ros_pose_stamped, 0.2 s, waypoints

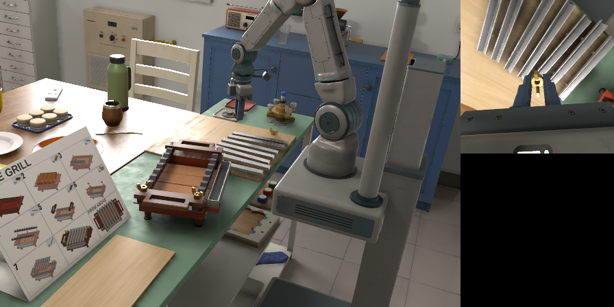R 430 -149 161, 0 0 -100, -63 77 0, 18. Base. Camera -164 1429 802, 33 -84 -43, -92 -39 7
pose: {position: {x: 0.4304, y: -0.1492, z: 0.1606}, orientation: {x: -0.336, y: 0.942, z: 0.002, w: 0.001}}
gripper: {position: 0.0175}
base: {forward: 0.0000, left: 0.0000, turn_left: 0.000}

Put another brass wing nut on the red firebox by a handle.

pose: {position: {x: 0.4475, y: -0.1143, z: 0.1655}, orientation: {x: -0.448, y: 0.894, z: 0.002, w: 0.001}}
gripper: {position: 0.0003}
base: {forward: 0.0001, left: 0.0000, turn_left: -0.001}
